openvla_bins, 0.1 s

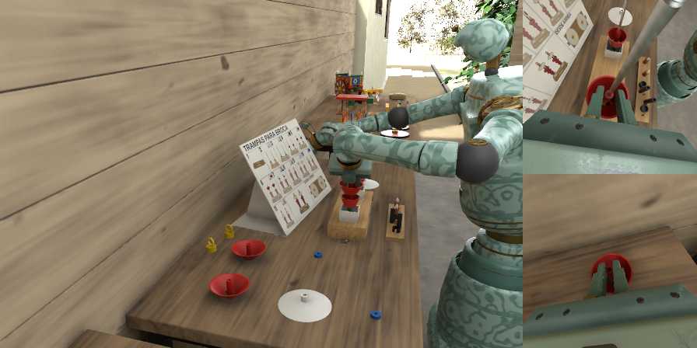R 129 -70 1897, -75 50 43, 31 -30 90, 13. L 262 23 1249, 21 48 85, 95 10 -29, 23. Base. Camera 1344, -2 -94 -33

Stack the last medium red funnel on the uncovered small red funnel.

128 126 127 128 128 128 23 127 127 126 128 128 128 52 128 128 128
